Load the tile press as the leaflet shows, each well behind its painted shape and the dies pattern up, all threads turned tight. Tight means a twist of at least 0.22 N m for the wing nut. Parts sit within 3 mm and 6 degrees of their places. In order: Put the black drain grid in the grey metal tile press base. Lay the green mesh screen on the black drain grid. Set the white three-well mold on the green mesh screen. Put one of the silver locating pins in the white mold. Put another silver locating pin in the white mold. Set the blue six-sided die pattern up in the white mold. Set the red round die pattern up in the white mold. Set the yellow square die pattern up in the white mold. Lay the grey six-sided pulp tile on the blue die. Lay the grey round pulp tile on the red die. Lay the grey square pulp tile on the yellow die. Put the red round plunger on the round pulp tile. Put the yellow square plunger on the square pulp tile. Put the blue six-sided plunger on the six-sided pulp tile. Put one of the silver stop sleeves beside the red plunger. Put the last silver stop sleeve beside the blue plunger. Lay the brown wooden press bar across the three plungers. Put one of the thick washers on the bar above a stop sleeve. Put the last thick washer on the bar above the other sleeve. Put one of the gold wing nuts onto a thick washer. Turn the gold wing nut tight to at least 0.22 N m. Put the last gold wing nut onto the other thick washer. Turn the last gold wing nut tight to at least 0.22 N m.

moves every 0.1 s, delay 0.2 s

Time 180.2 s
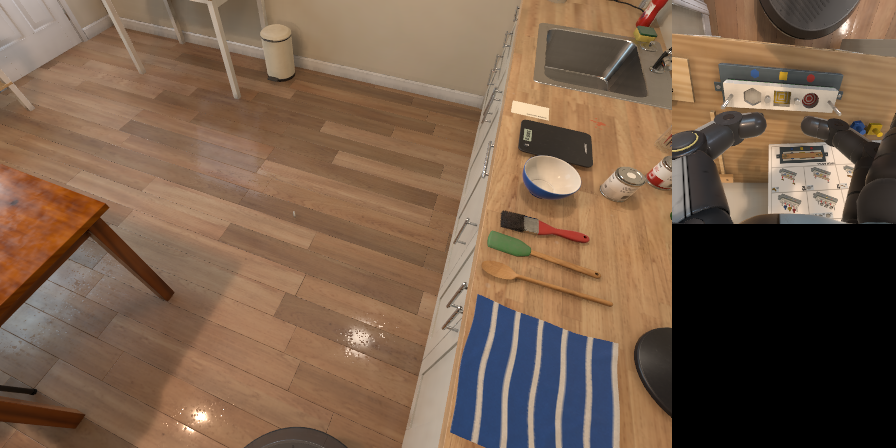C554 R543652119503600505537494593036t500469658i530624657m500528660r470625657e483498167 E650555

R496500496500505501500
hold
hold
hold
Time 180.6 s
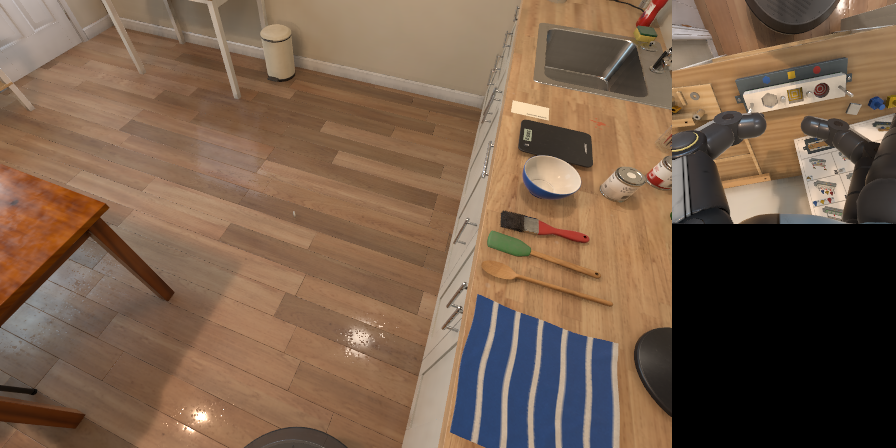C554 R539647115504600505557494582036t500469658i530624657m500528660r470625657e479497172 E650555

hold
B495500500
B486500500
B475500500
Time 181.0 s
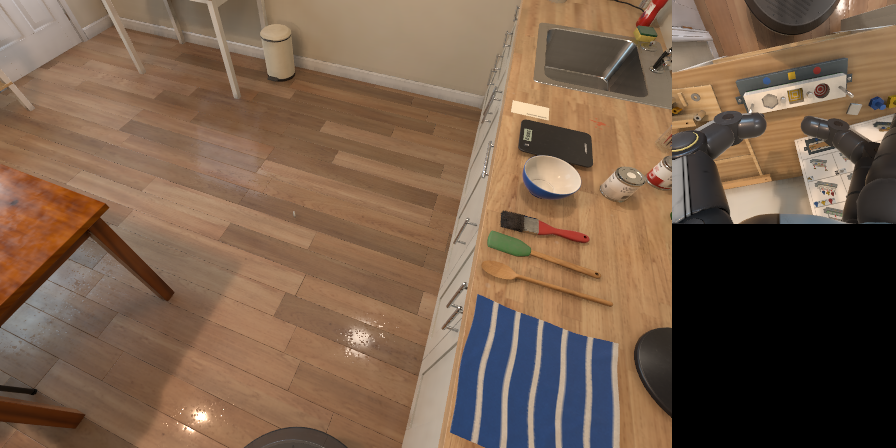C554 R539647115504600505557494582036t500469658i530624657m500528660r470625657e479497172 E650555

B465500501
B455500501
B447500501
B439500500
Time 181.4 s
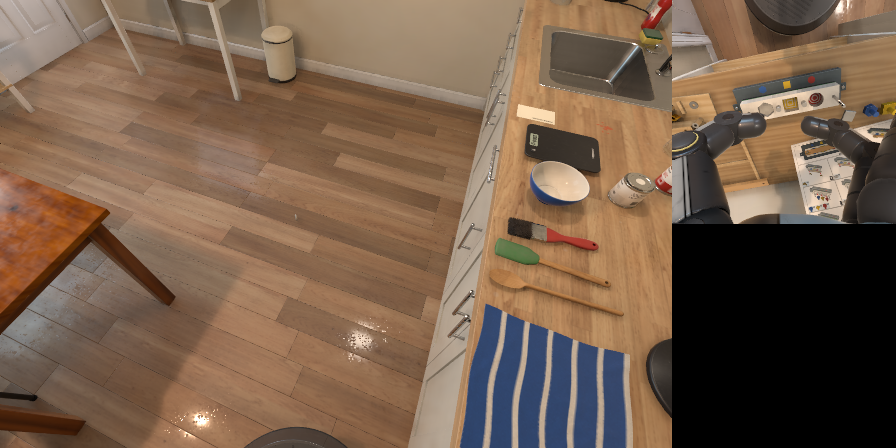C554 R539647115504600505557494582036t500469658i530624657m500528660r470625657e479497172 E650555

R500500500 B434500500
B429500500
B427500501
B426500501
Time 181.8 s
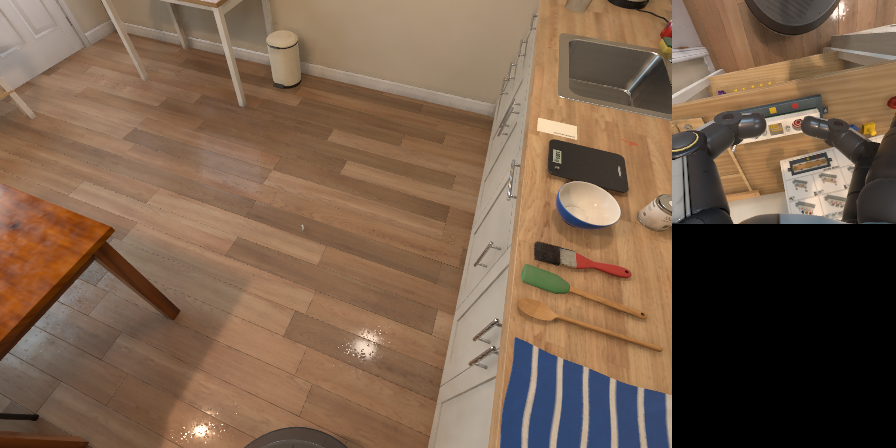C554 R539647115504600505557494582036t500469658i530624657m500528660r470625657e479497172 E650555

B428500501
B430500501
B434500501
B440500500
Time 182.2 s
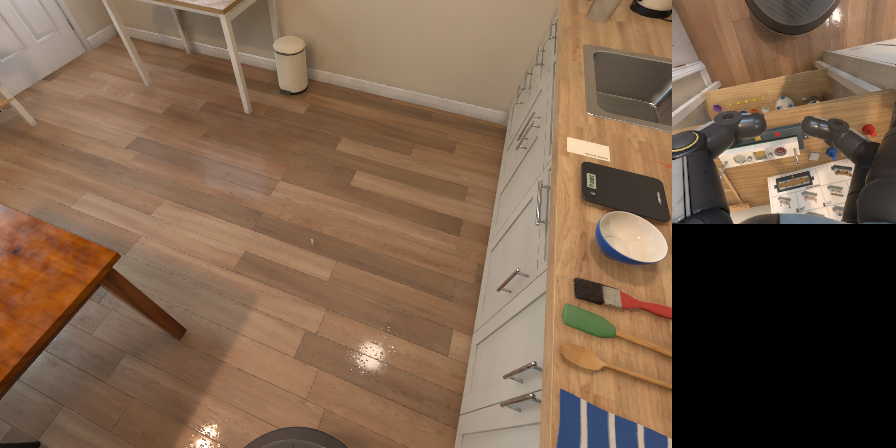C554 R539647115504600505557494582036t500469658i530624657m500528660r470625657e479497172 E650555

B447500500
B456500500
B465500500
B475500500
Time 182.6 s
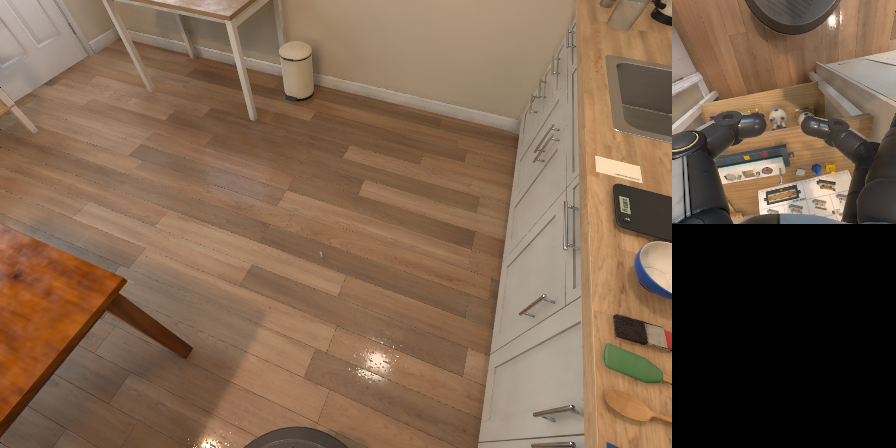C554 R539647115504600505557494582036t500469658i530624657m500528660r470625657e479497172 E650555

B486500500
B496500502
B500500505
B501500510
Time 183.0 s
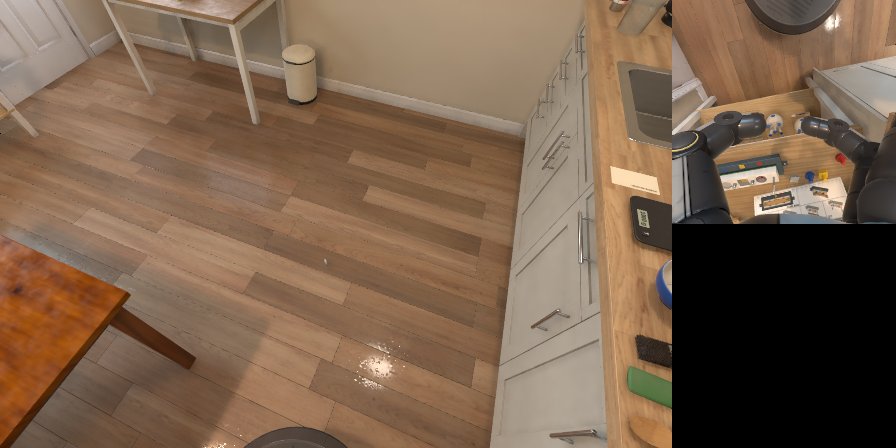C554 R539647115504600505557494582036t500469658i530624657m500528660r470625657e479497171 E650555

B500500516
B500500523
B500500528
B501500534
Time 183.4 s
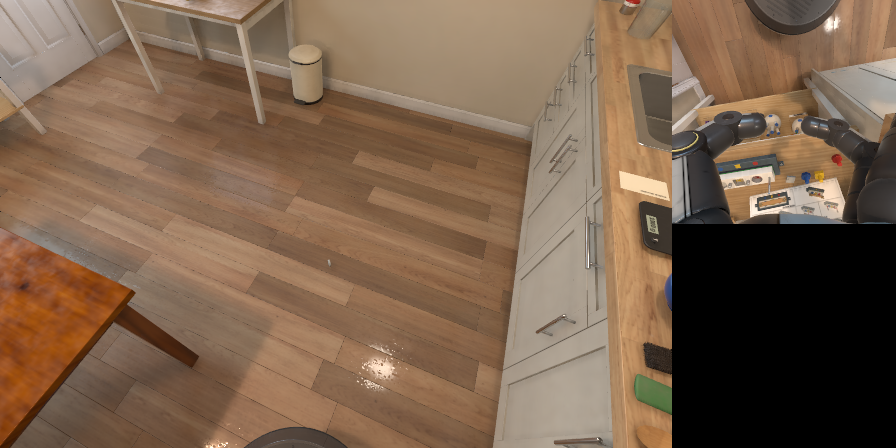C554 R539647115504600505557494582036t500469658i530624657m500528660r470625657e479497172 E650555

B501500539
B500500544
R500500501 B500500549
R500500501500499500500 B500500554
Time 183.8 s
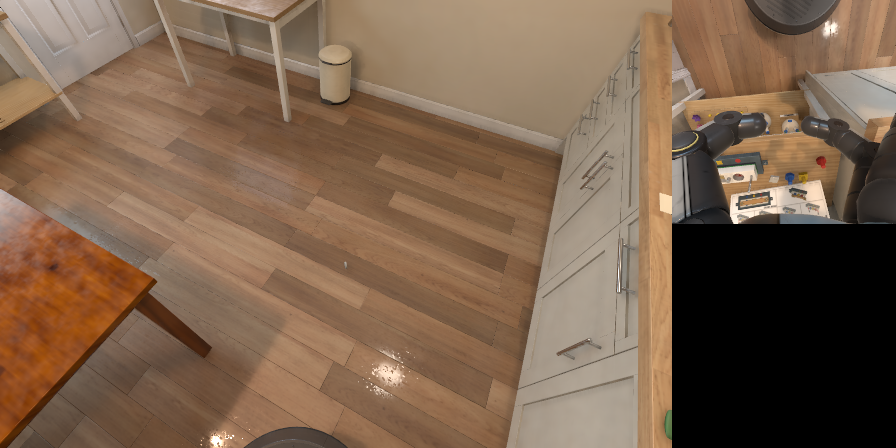C554 R539647115504600505557494582036t500469658i530624657m500528660r470625657e479497172 E650555

B500500559
B500500563
B500500567
B500500571
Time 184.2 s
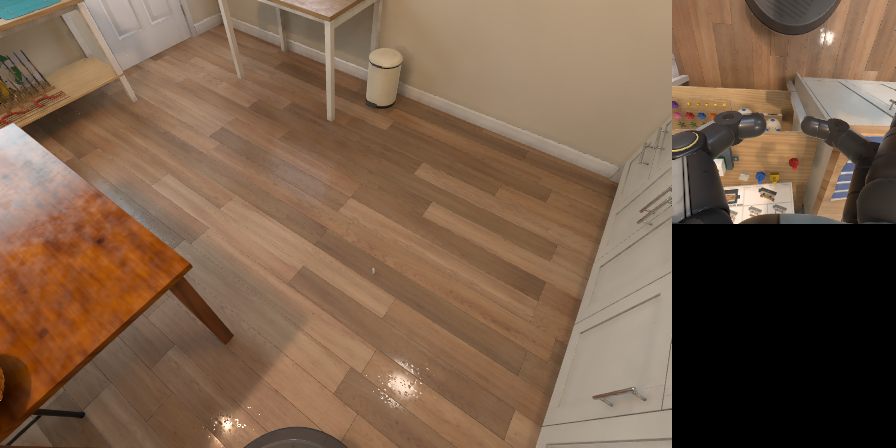C554 R539647116504600505556494583036t500469658i530624657m500528660r470625657e479497172 E650555

B500500574
B500500577
B500500579
B500500582
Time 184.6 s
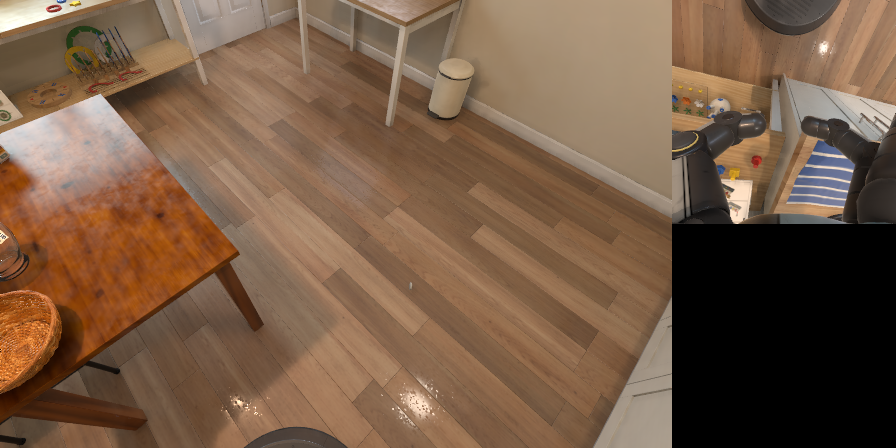C554 R539647115504600505556494583036t500469658i530624657m500528660r470625657e479497172 E650555

R501500501 B500500584
B500500586
B500500587
B500500587
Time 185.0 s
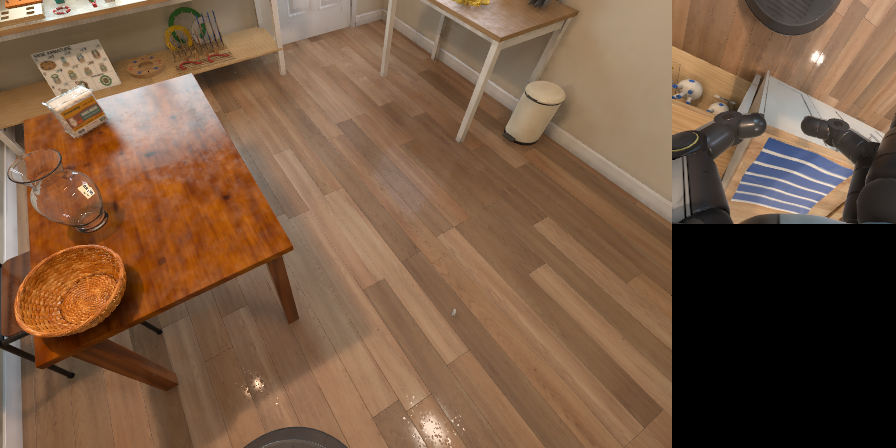C554 R539647116504600505556494583036t500469658i530624657m500528660r470625657e479497172 E650555

B500500587
B500500587
B500500587
B500500587
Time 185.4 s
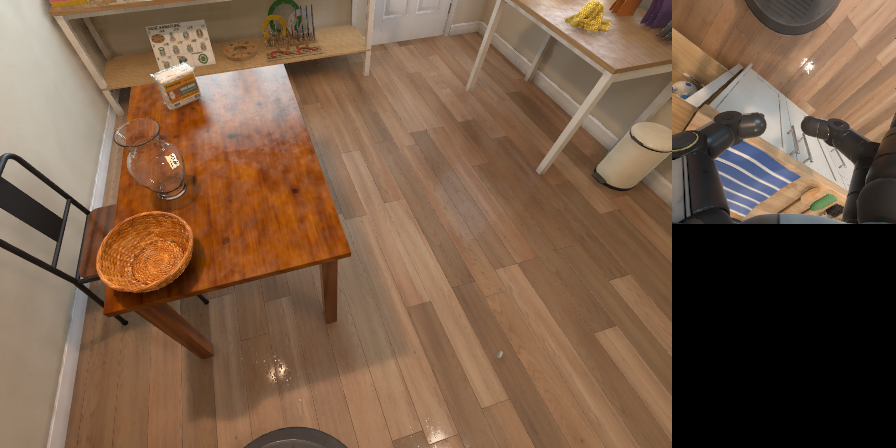C554 R539647116503600505556494583036t500469658i530624657m500528660r470625657e479497172 E650555

B500500585
B500500583
B500500581
B500500579
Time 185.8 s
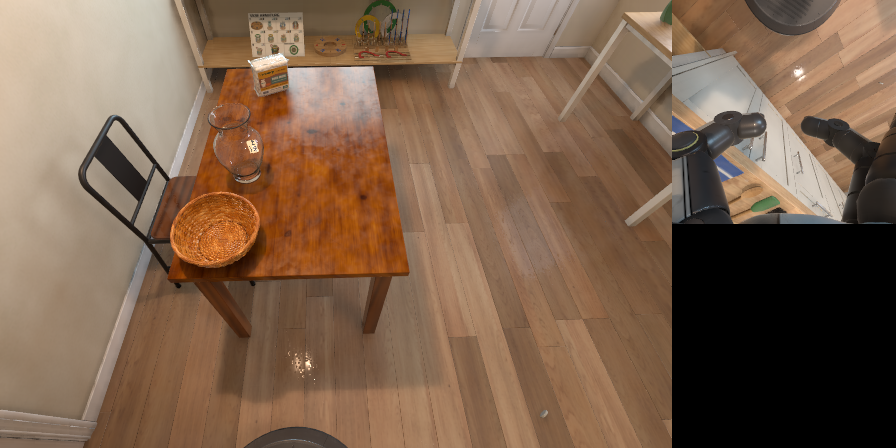C554 R539647116503600505556494583036t500469658i530624657m500528660r470625657e480497172 E650555

B500500576
B500500573
B500500570
R499499500 B500500566
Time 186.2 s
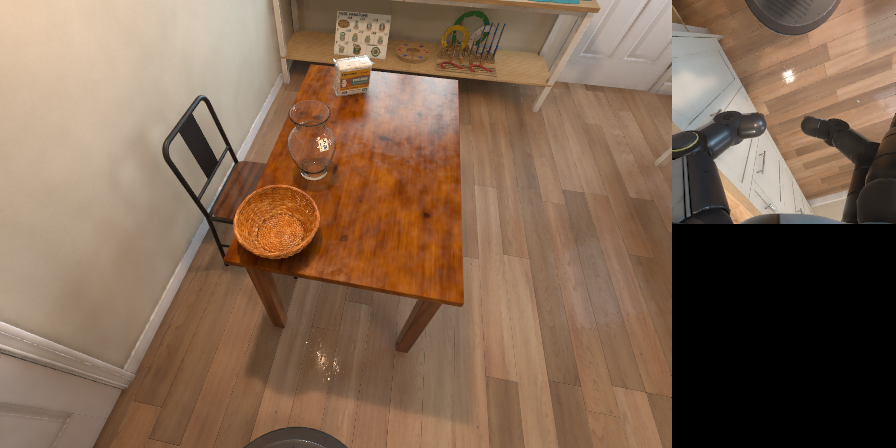C554 R539647116503600505556494583036t500469658i530624657m500528660r470625657e479497171 E650555

B500500562
R499500499 B500500557
B500500553
B500500548
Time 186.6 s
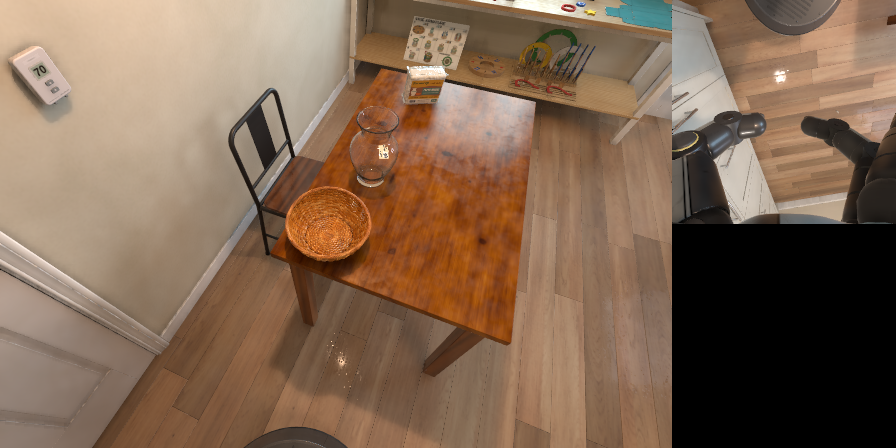C554 R539647116504600505556494583036t500469658i530624657m500528660r470625657e479497172 E650555

B500500543
B500500537
B500500532
B500500526
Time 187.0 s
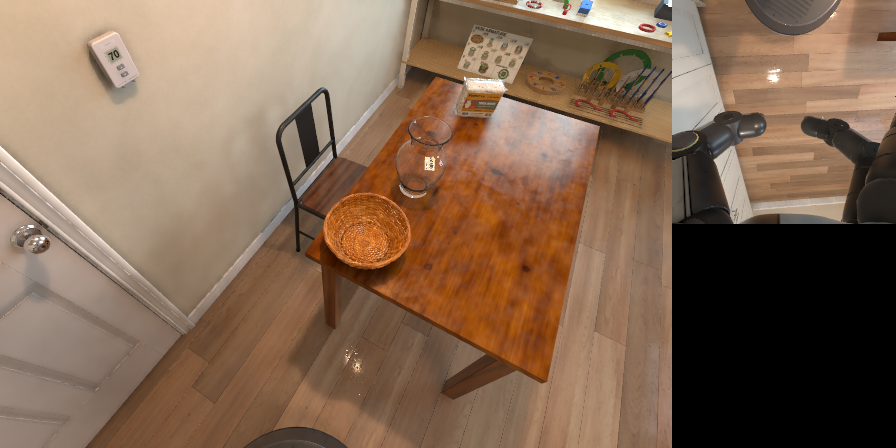C554 R539647115504600505556494583036t500469658i530624657m500528660r470625657e479497171 E650555

B500500520
B500500515
R499500499500501500500 B500500509
B500500504
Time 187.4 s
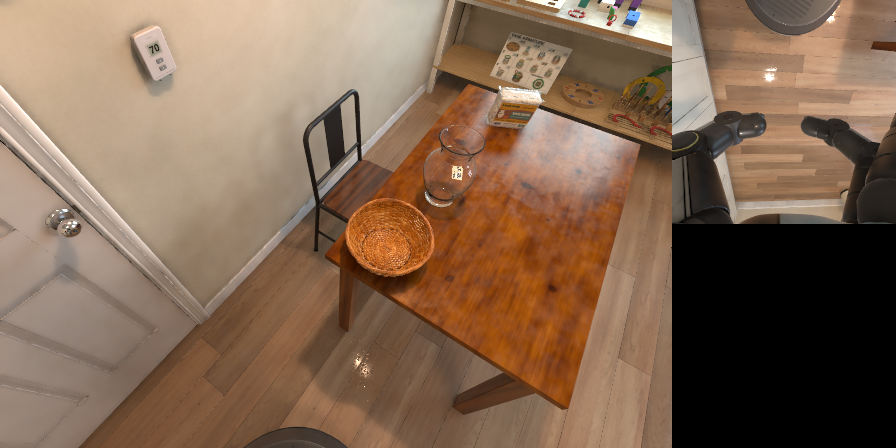C554 R539647115504600505556494583036t500469658i530624657m500528660r470625657e479497172 E650555

B504500503
B511500507
B519501512
B527501517
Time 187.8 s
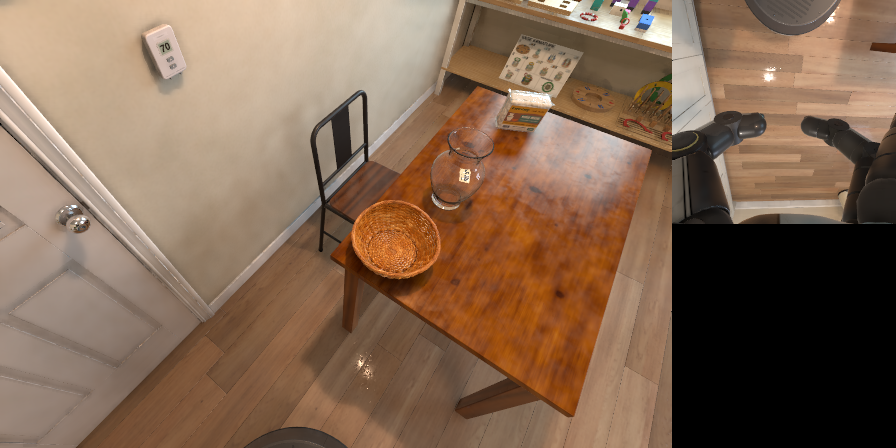C554 R539647115504600505557494582036t500469658i530624657m500528660r470625657e479497171 E650555

B534501520
R501500500 B540501524
B546502529
B553502533
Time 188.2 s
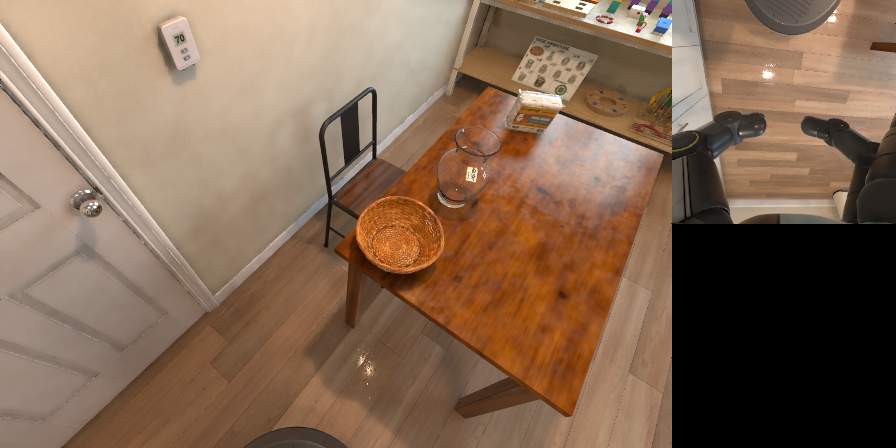C554 R539647115504600505557494582036t500469658i530624657m500528660r470625657e479497171 E650555

B558502536
B563502539
B567503543
B571503545
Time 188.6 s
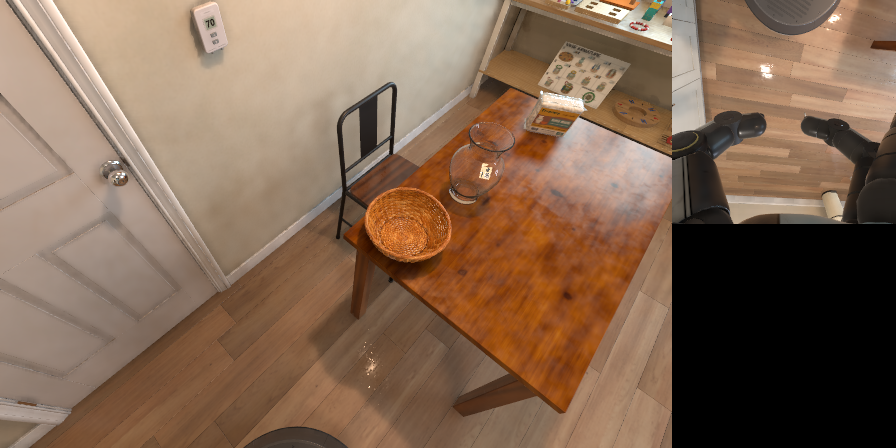C554 R539647116504600505557494582036t500469658i530624657m500528660r470625657e481497169 E650555

B574503547
R500500500500499500500 B576503547
B577504550
B578504550
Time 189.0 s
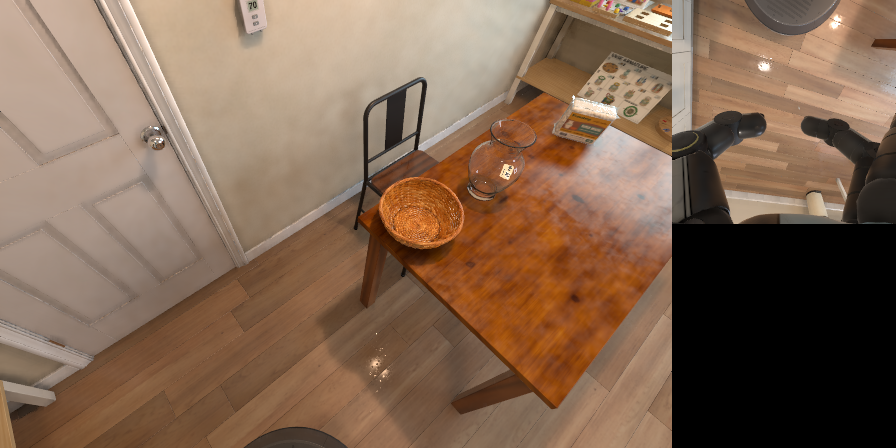C554 R539647115504600505557494582036t500469658i530624657m500528660r470625657e479497172 E650555

B578504549
B577504547
B575504548
B573503546
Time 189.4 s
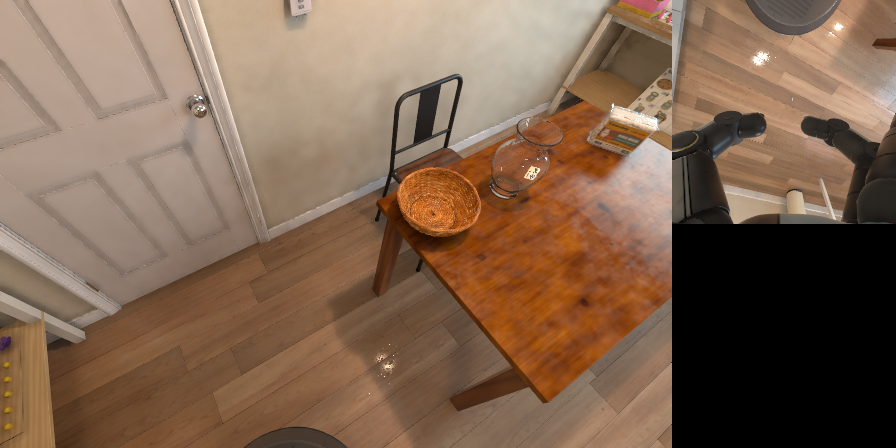C554 R539647115504600505556494583036t500469658i530624657m500528660r470625657e479497172 E650555

B570503543
B567503542
B562503540
B557502536
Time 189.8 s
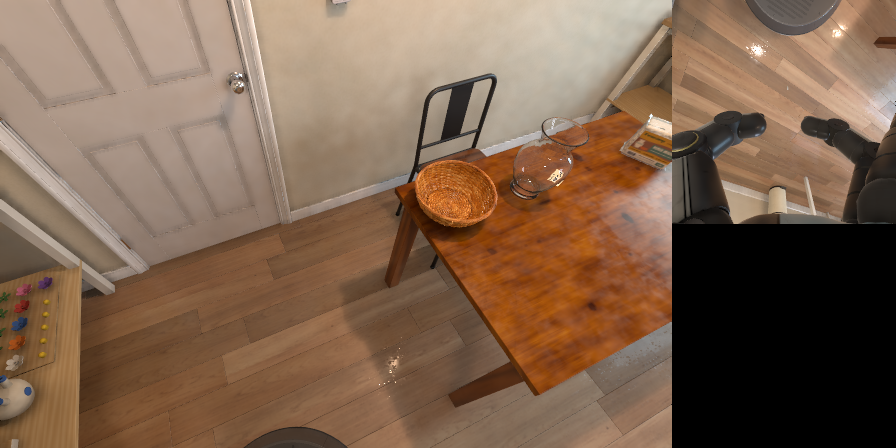C554 R539647116503600505556494583036t500469658i530624657m500528660r470625657e479497172 E650555

B551502531
B545502528
B539501524
B532501519
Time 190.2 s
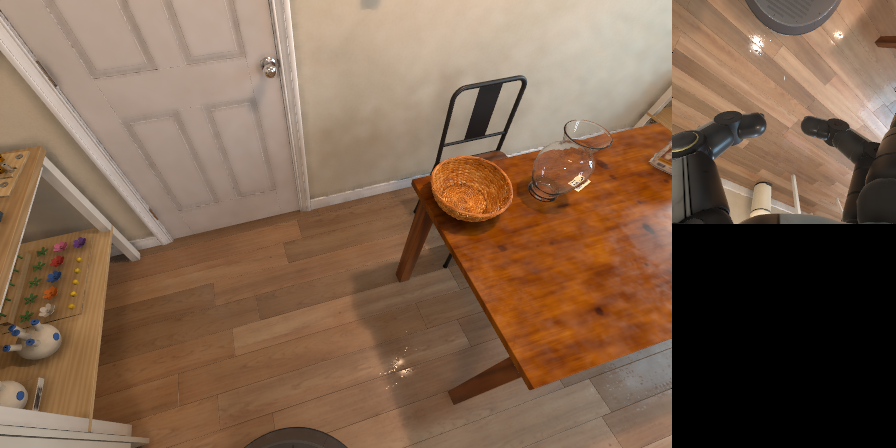C554 R539647116503600505556494583036t500469658i530624657m500528660r470625657e479497172 E650555

B525501514
R499499500 B517501510
B510501505
hold
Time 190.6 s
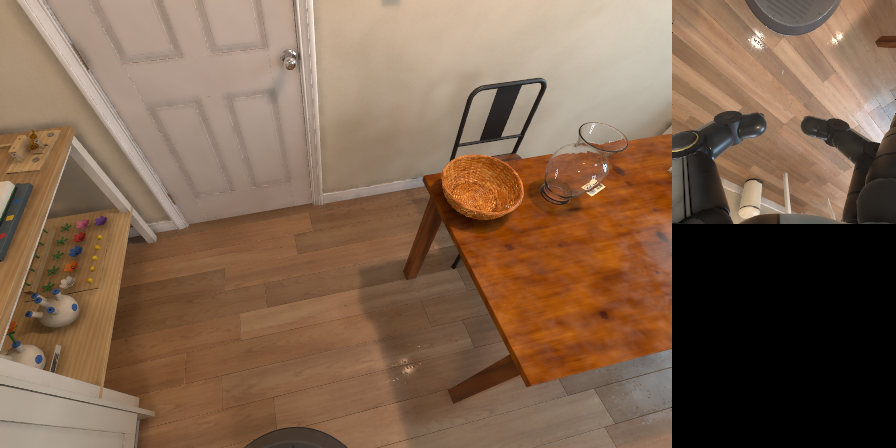C554 R539647115503600505556494583036t500469658i530624657m500528660r470625657e479497171 E650555

hold
R500500501500501500500
hold
hold
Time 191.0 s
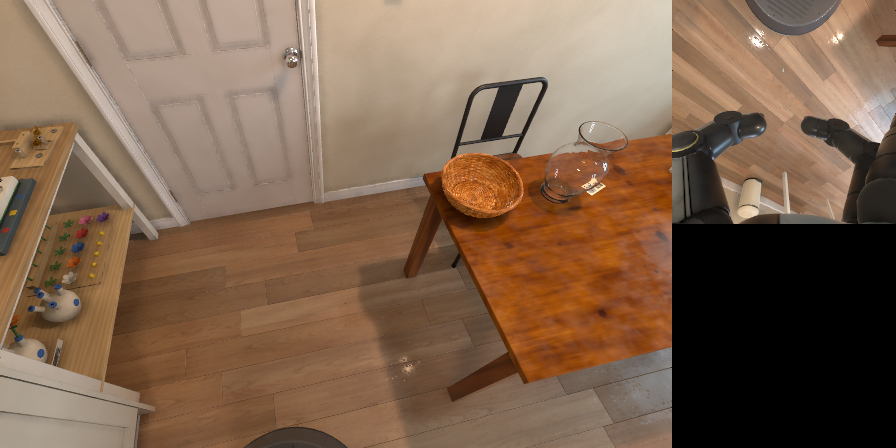C554 R539647115503600505556494583036t500469658i530624657m500528660r470625657e479497172 E650555

hold
hold
hold
B500500500 E496500
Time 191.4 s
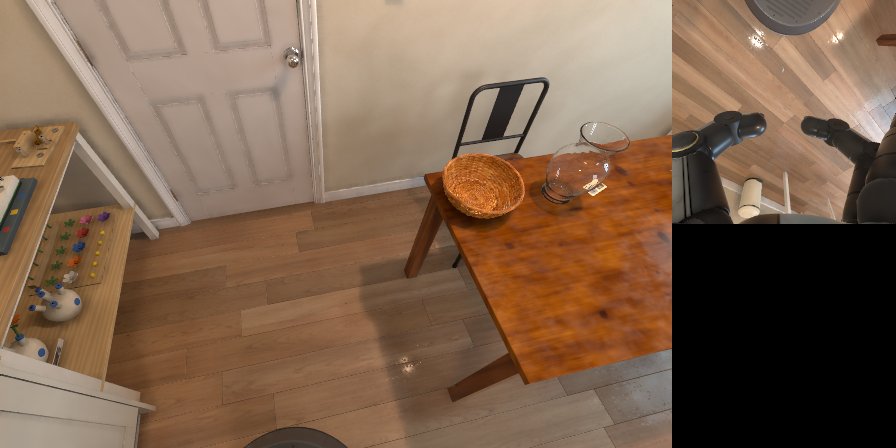C554 R539647115503600505557494582036t500469658i530624657m500528660r470625657e479497172 E650555

E484501
E464502
E439504
E413506
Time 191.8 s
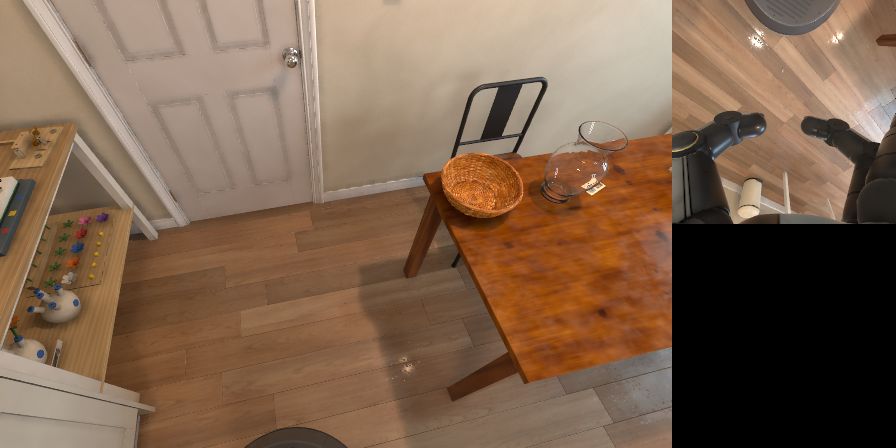C554 R542647117503600505554494584036t500469658i530624657m500528660r470625657e481497171 E648555

E388508
E366509
E347510
E331511
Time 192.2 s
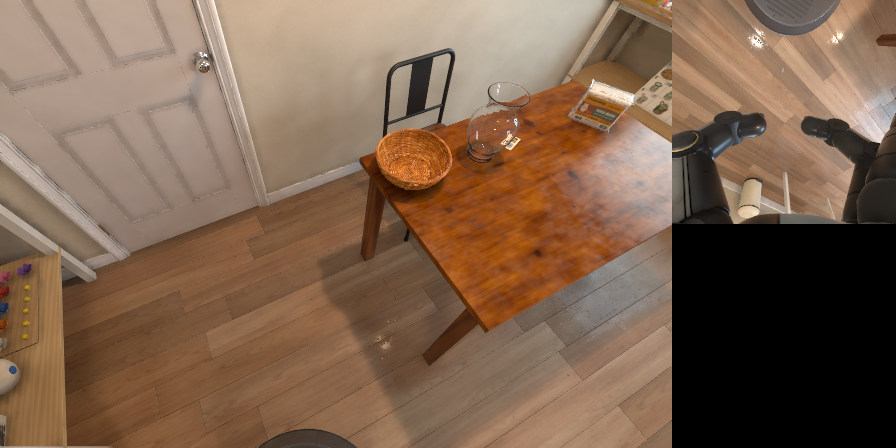C556 R573646134502600506528494596036t500469658i530624657m500528660r470625657e499496169 E632556

E320512
E312512
E310512
E311512
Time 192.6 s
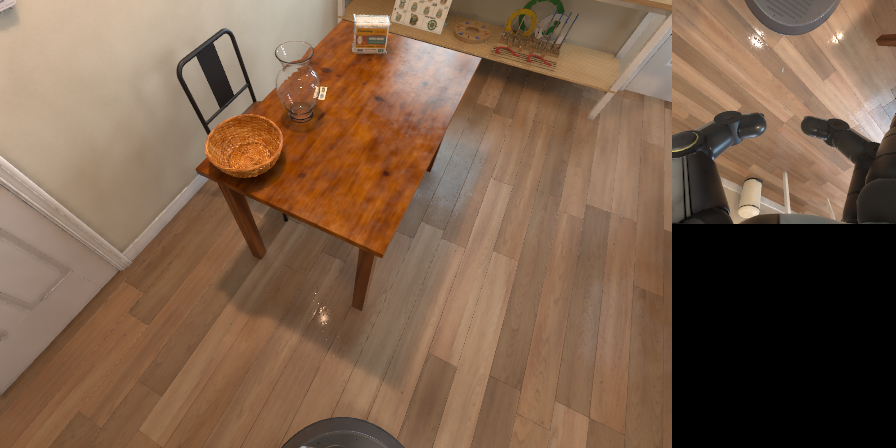C558 R618646200498600506464494593036t500469658i530624657m500528660r470625657e538496182 E594559

E317512
E327512
E342511
E360509
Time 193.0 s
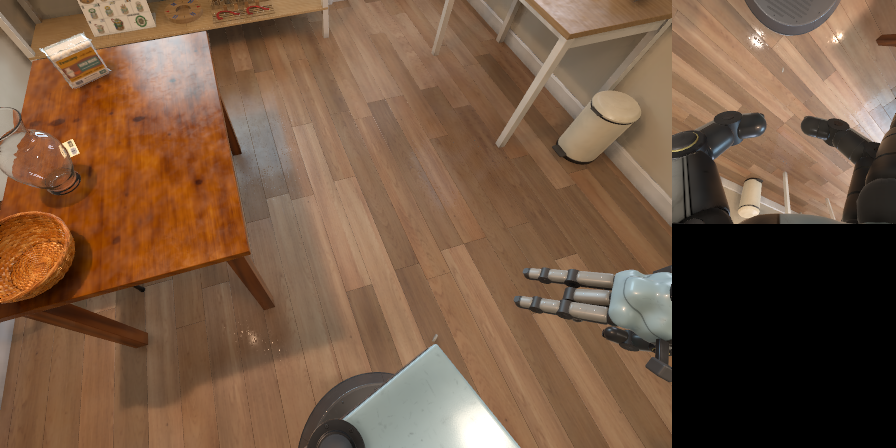C561 R607645293495600503409494541036t500469658i530624657m500528660r470625657e563495224 E550562

E381508
E405506
E431505
E458503
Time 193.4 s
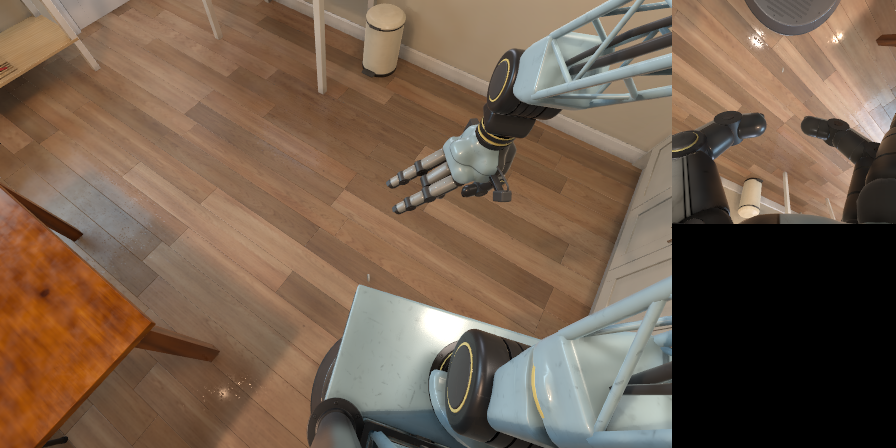C563 R553644345494600499402494480036t500469658i530624657m500528660r470625657e557494264 E514564

hold
hold
hold
hold
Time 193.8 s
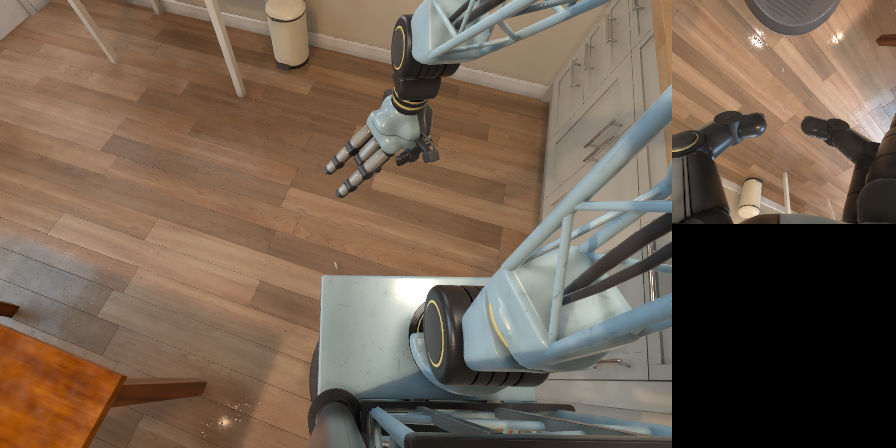C564 R525644355494600497410494458036t500469658i530624657m500528660r470625657e548494276 E500565

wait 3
R500502500
R500505500e500505500
R500510500e500511499
R500514500e500516498
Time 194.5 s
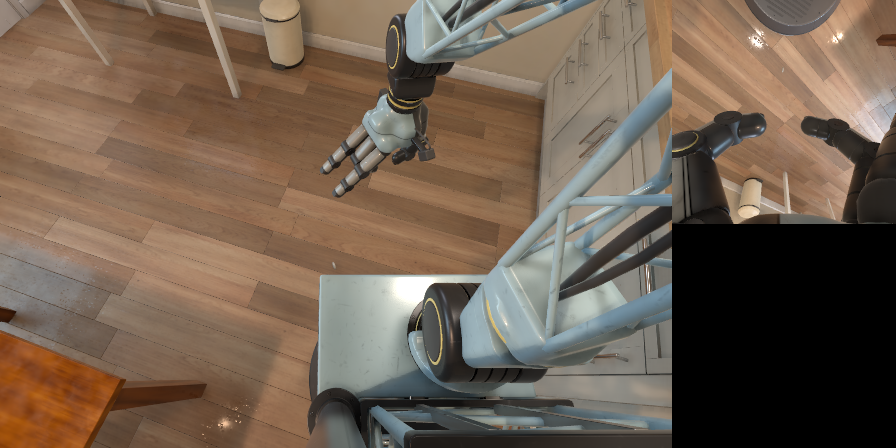C564 R524644355495600497410494457036t500469658i530624657m500528660r470625657e548494277 E500565

R500518500e500519499
R500522500e500521500
R500526500e500523503
R500527500e500523505
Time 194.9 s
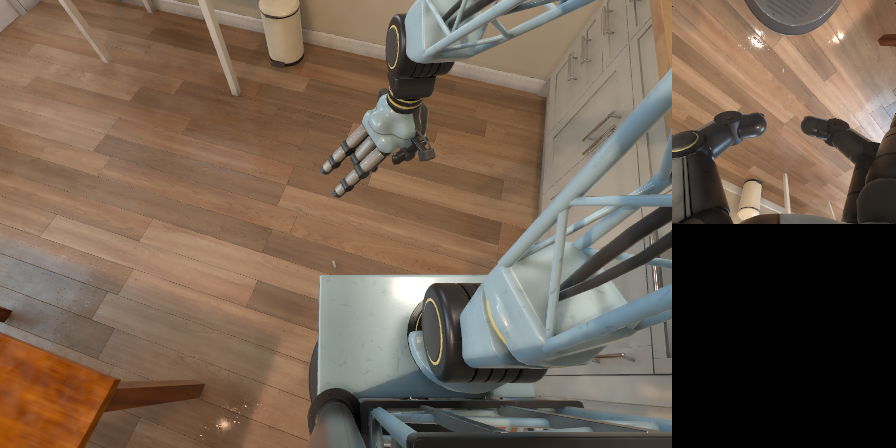C564 R524644355495600497410494457036t500469658i530624657m500528660r470625657e548494277 E500565

R500526500e500522504
R500522500e500522500
R501522500e500522499
R501523500e500523500
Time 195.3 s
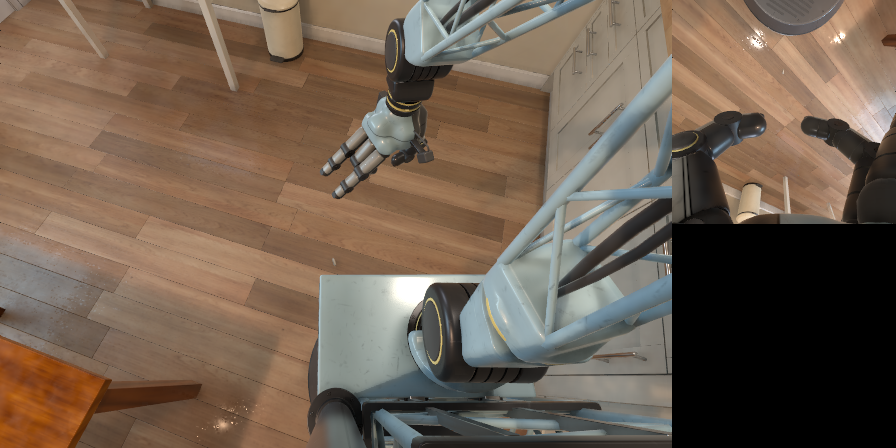C564 R524646355495600497410494457036t500469658i530624657m500528660r470625657e548493279 E500565

R500522500e500522499
R500522500e500522499
R500522500e500522500
R500523500e500522500
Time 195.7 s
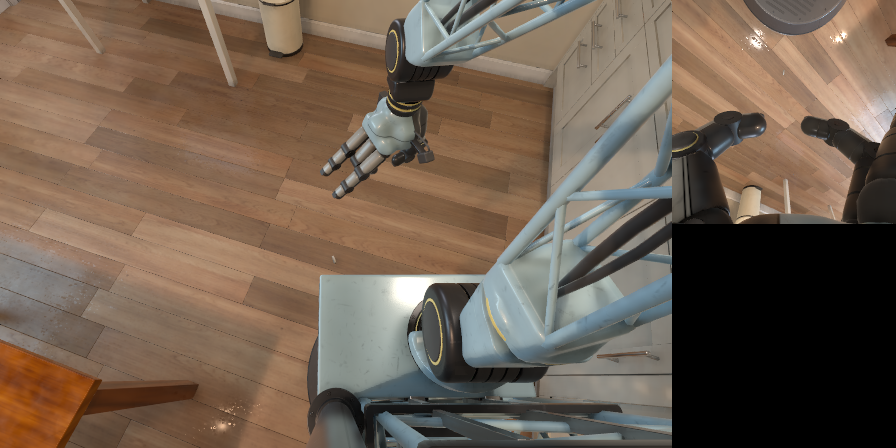C564 R524646355495600497410494457036t500469658i530624657m500528660r470625657e548493279 E500565

R500521500e500522499
R500522499e500522500
R500522500e500522500
R501521500e500522499
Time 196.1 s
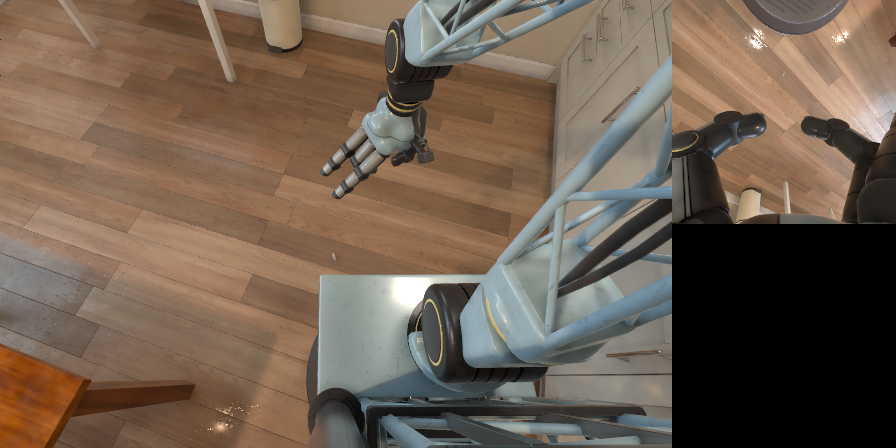C564 R524646355495600497410494457036t500469658i530624657m500528660r470625657e548493279 E500565

R500520500e500522498
R500521500e500522500
R500522500e500522500
R500522500e500522500
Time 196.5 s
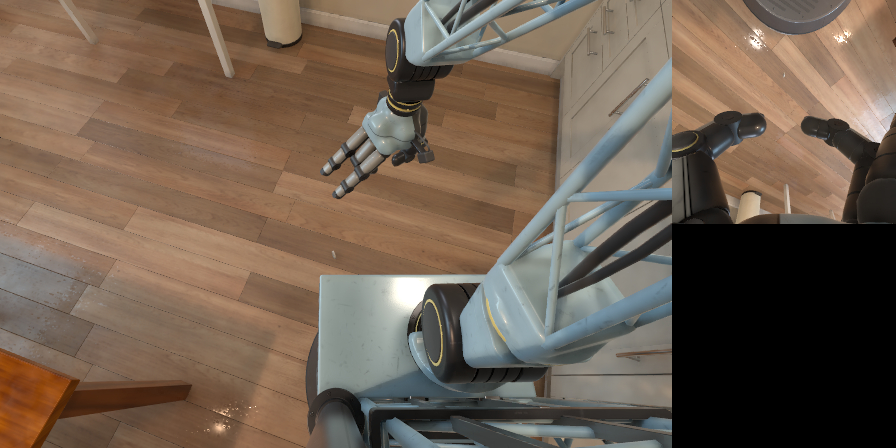C564 R524646355495600497410494457036t500469658i530624657m500528660r470625657e548493278 E500565

R500522500e500522500
R500523500e500522501
R500522500e500522500
R500521500e500522499
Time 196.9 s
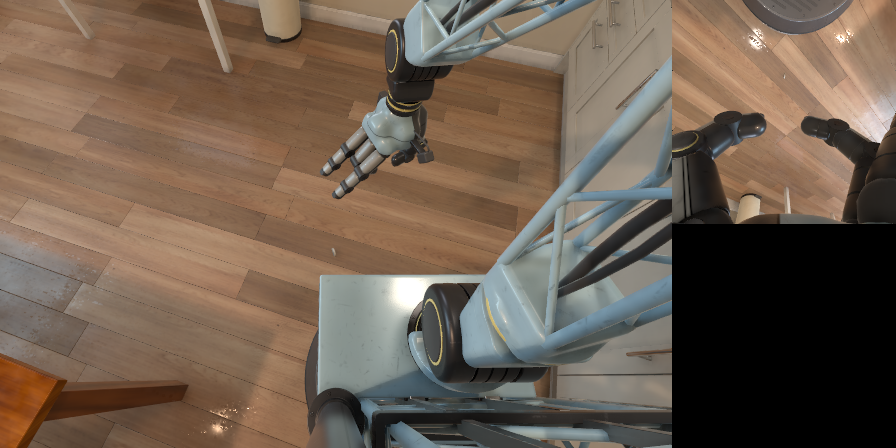C564 R524646355495600497410494457036t500469658i530624657m500528660r470625657e548493279 E500565

R500521500e500522499
R500521500e500522499
R500522500e500522499
R500523500e500523500
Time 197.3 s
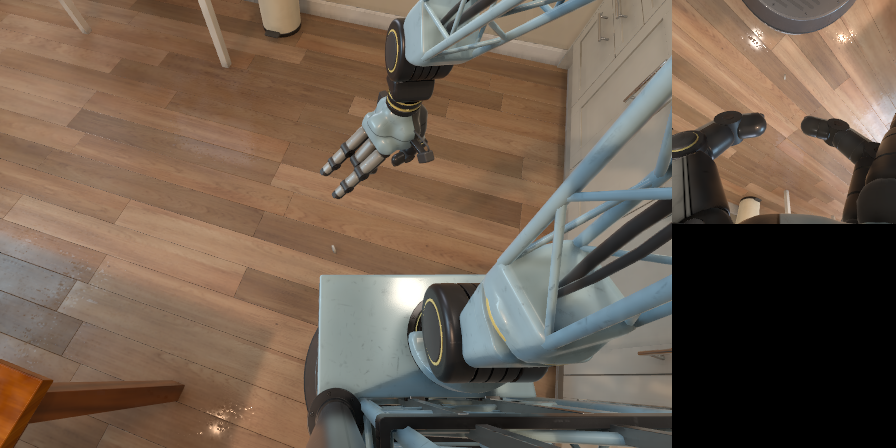C564 R524646355495600497410494457036t500469658i530624657m500528660r470625657e548493279 E500565

R501522500e500523499
R501519500e500522497
R500515500e500521494
R499511500e500515496
